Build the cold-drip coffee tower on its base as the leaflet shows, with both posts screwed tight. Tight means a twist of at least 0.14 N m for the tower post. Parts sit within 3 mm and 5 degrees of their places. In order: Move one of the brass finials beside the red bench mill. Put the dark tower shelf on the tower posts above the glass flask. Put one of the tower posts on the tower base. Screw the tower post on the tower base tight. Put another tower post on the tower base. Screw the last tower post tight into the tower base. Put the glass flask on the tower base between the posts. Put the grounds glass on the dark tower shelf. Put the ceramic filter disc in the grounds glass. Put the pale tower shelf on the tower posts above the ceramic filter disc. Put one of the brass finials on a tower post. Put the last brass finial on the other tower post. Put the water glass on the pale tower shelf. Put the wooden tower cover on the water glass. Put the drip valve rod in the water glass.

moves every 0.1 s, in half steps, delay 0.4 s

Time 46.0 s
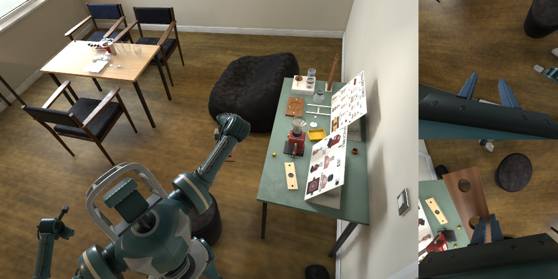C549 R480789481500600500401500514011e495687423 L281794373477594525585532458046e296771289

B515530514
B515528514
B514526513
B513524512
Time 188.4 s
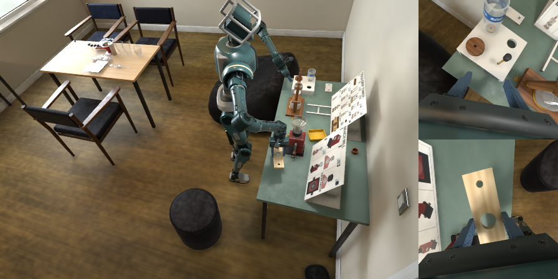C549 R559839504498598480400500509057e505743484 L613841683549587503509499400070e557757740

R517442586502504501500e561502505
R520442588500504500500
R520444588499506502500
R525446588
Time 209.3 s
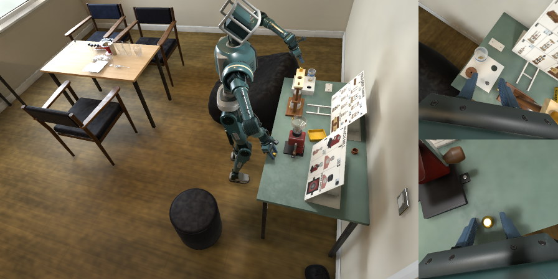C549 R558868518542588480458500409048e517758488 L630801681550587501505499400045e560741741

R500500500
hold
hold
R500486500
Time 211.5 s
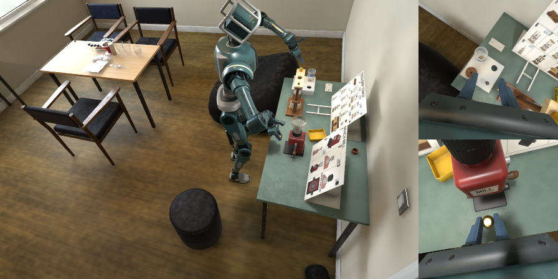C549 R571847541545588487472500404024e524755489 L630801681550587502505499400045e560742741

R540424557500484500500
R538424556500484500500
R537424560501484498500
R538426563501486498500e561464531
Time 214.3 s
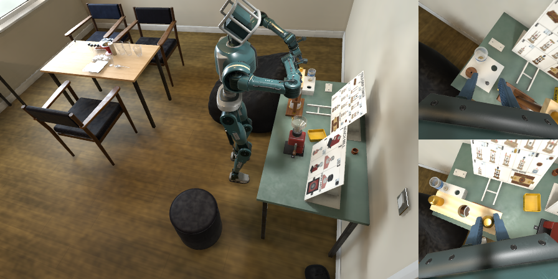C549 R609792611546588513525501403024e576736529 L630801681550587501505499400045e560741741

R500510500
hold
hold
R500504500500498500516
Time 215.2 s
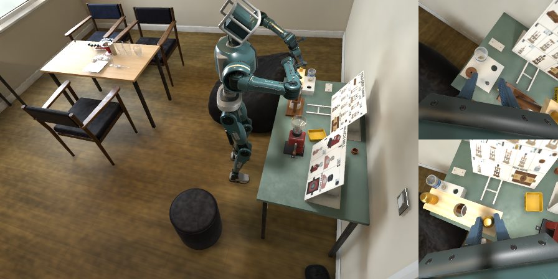C549 R609796611546588513526501403030e576739529 L630801681550587501505499400045e560741741

R496482498 L513514506500498500536
R488466497 L530532511501498498500
R478470495 L543548517501498498500
R469486491 L551558523501496498500e523512482
R453504483 L557564523499496497500
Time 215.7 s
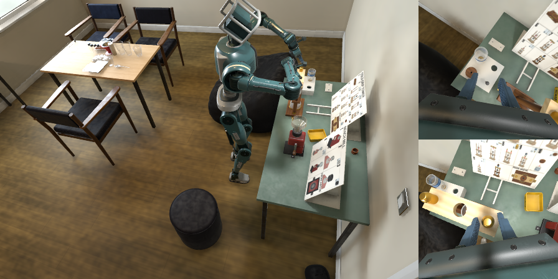C549 R609796611546588513526501403040e575738529 L630801681550587502505499400046e560742741

R441518476500500500505 L559564524500496496500
R445530471e485508474 L555566524502496496500
R459536469 L550562520501496498500
R478542466 L539550515499496497500
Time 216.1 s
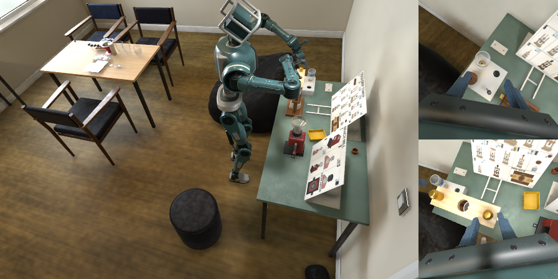C549 R603791609546588513526501403040e574736526 L640813685551586503508499400081e565745737

R494550464500500500500 L526536511
R511558461 L513518506
R526566457501502498500 L504506502
R536568454
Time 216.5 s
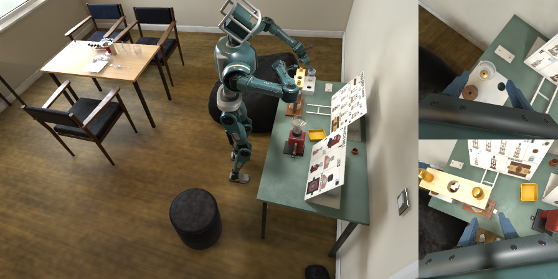C549 R593796603546588513526501403045e571738521 L651825690552585505510499401081e570750732

R537566457
R525554463
R512540473
R504520486
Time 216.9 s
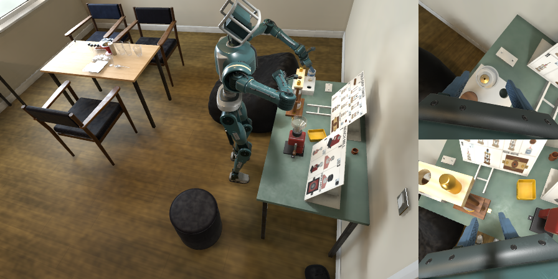C549 R595809595547587513525501403045e566744514 L655830691553585505511499401081e572752730

R500506496
hold
hold
hold
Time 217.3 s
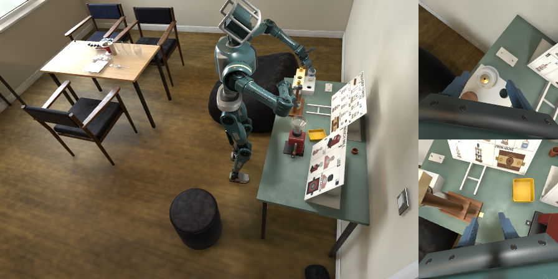C549 R601822586547587513525501403045e560750509 L655830691553585505511499401081e572752730

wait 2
L506520501
L513540501
L513550499
L513550499
L513542501
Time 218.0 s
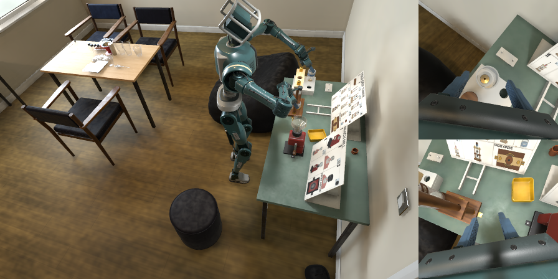C549 R601822586547587513525501403045e560750509 L655831691553585505511499401081e572753729

L508530501
L504516502
hold
hold
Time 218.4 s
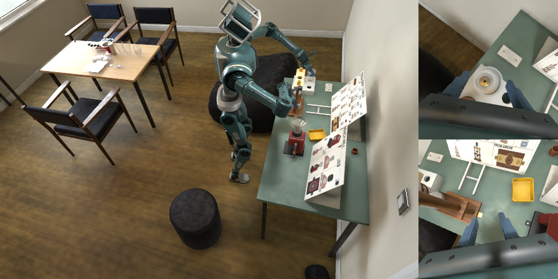C549 R601822586547587513525501403045e560750509 L658842691552585505512499401081e575758724

L501498498500500500460
L501498498500500500460
L500500500500500500460
L500500500500500500460
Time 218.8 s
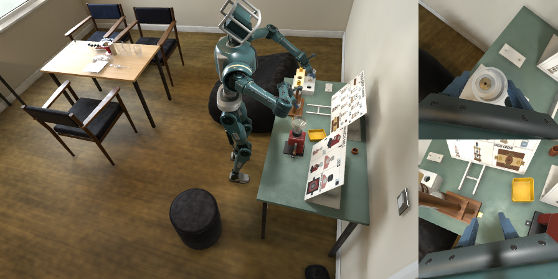C549 R601822586547587513525501403045e560750509 L659845692553585505512499401081e575760723

L500500500500500500460
L500500500500500500490
L500500500500500500490
L500500500500500500490
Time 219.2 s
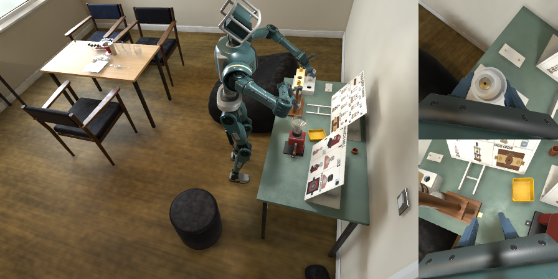C549 R601822586547587513525501403045e560750509 L659845692553585505512499401058e575760723

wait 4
L500484500
L500466500
L502452501
L500450500
L501454498
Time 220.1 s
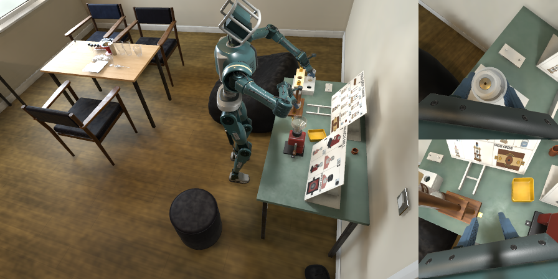C549 R601822586547587513525501403045e560750509 L659845692553585505512499401058e575759723

L500466500
L500482500
hold
L500498500
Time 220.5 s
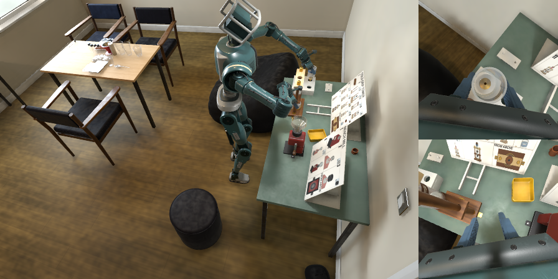C549 R601822586547587513525501403045e560750509 L659836692553585505511499401058e574755726

hold
L499496497
L490482483500504500500
L481464463500508500500
L477444448500510500500e502472505
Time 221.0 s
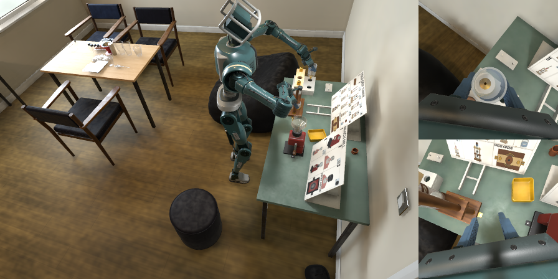C549 R601822586547587513525501403045e560750509 L659831692553585505511499401058e574753727

L476432437500512500500
L479424434500514500500
L481420435500516500500
L483418435500514500500
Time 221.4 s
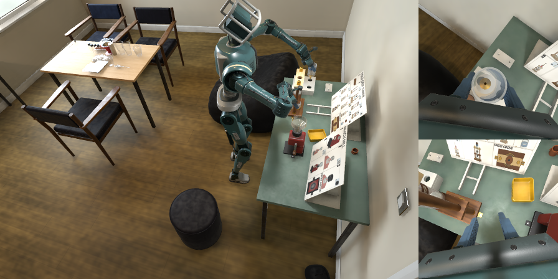C549 R601822586547587513525501403045e560750509 L656826686553585503507499400058e573750729

L485418434500514500500
L487418435500514500500
L485418436500514500500
L483418435500516500500
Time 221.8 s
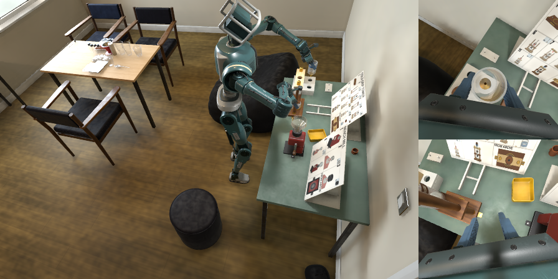C549 R601822586547587513525501403045e560750509 L652811674553585498498499400058e574745729

L480420436500516500500e517462477
L476424437498514499500e515460476
L470432439500512500500
L466442443500512500500
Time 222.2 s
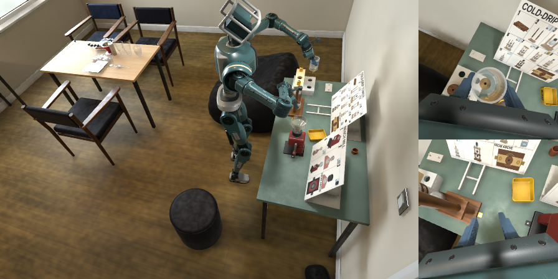C549 R601822586547587513525501403045e560750509 L649793659552585493487499401058e578739725

L463452446500512500500
L458464453500510500500
L451474457500510500500
L446484459498510499500
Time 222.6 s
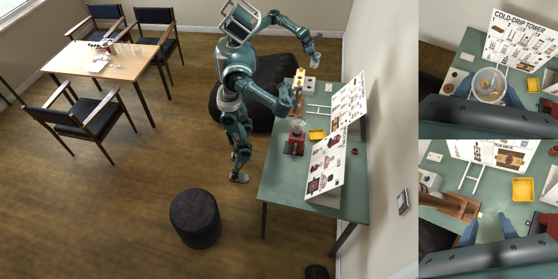C549 R601822586547587513525501403045e560750508 L642775644551585486475500403058e582729719

L440496462500510500500
L436508467500510500500
L436518472500510500500
L452524481
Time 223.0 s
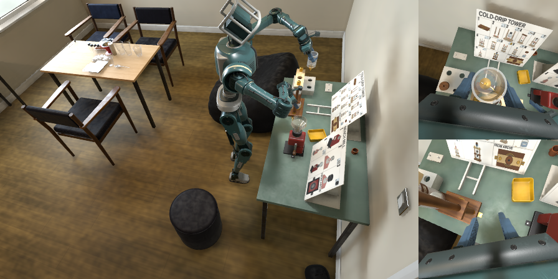C549 R601822586547587513525501403045e560750508 L632767633550585482467500406058e584726715

L471524491500504500500
L486514496
hold
hold
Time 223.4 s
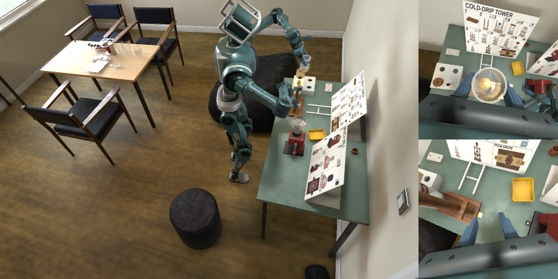C549 R601822586547587513525501403045e560750508 L620769627549585479461500408058e585726713

hold
hold
hold
hold
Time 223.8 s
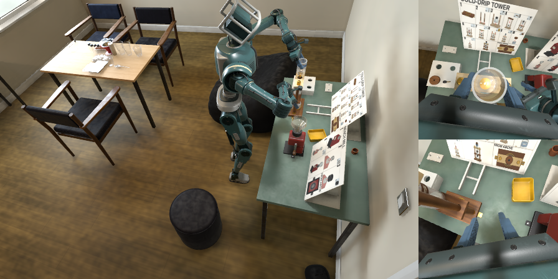C549 R601822586547587513525501403045e560750508 L616773626549585478459500409058e585728713

L500508500
L498518499
L498524499
L498524499
L498526499
L500526500
L500524500
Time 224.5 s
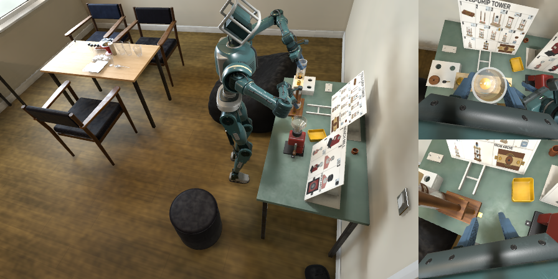C549 R601822586547587513525501403045e560750508 L616775626549585478459500409058e586729713

L500522500e501504503
L498514499
hold
hold
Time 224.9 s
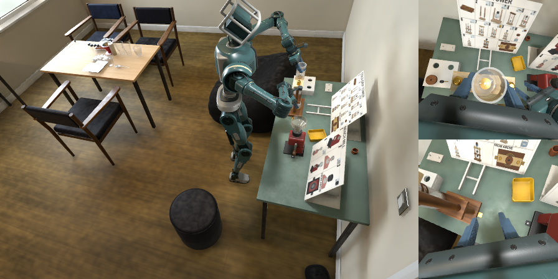C549 R601822586547587513525501403045e560750508 L616781626548585478459500409058e586732713

L500502500
L500502500499502502518
hold
L500502500500500500500
